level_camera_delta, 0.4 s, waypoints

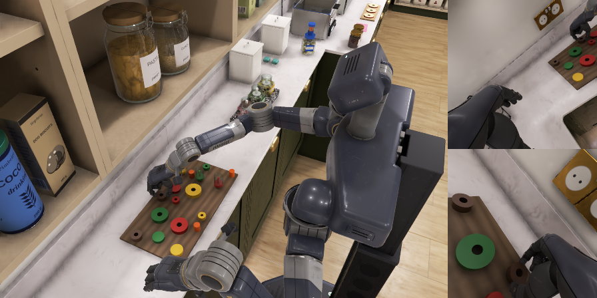R -231 1015 849, 0 100 0, -100 0 1, 19, tips 15 22 124, 15 69 126, 6 44 74, -10 40 66, -21 39 59. L -102 788 386, 0 100 0, 90 0 -44, 96, tips 15 12 123, 21 -106 124, 4 -106 125, -13 -107 122, -28 -104 102. Base. Camera 1047, 0 68 73, 100 0 0

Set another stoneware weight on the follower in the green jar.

R499493500500500500484t501514497i501488497m500500495r500500495l501500496 B500500500
